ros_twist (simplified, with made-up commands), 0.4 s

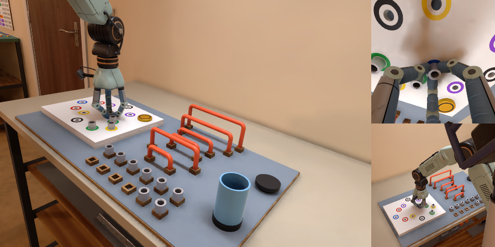R 478 145 43, 2 0 -100, 100 2 2, 13, tips 0 -13 144, 14 8 145, -13 6 144. Base. Camera 52 -501 362, 72 57 -40, 65 -75 9

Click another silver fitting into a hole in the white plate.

twist: {linear: {x: -0.010, y: -0.022, z: 0.082}, angular: {x: 0.00, y: 0.00, z: 0.00}}
gripper: {position: 0.025}
thumb: {thumb_x: 0.000, thumb_y: -0.058, thumb_z: 0.020}
index: {index_x: 0.065, index_y: 0.036, index_z: 0.028}
middle: {middle_x: -0.061, middle_y: 0.035, middle_z: 0.028}
cmd_vel: {linear: {x: 0.000, y: 0.000}, angular: {z: 0.000}}
